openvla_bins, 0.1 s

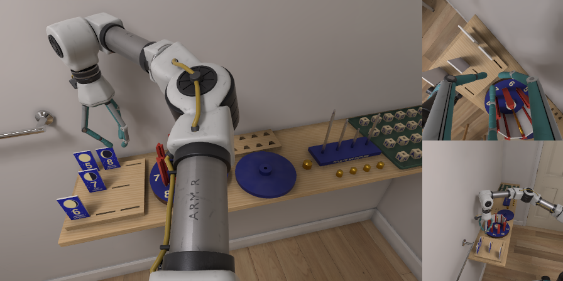R -269 2 729, 9 74 67, 89 -36 28, 31, tips 0 -22 199, 19 12 199, -19 11 199. Base. Camera 592, -7 -77 -64

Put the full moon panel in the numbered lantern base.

108 130 131 128 120 122 45 128 128 128 128 128 128 128 128 128 128 128 128
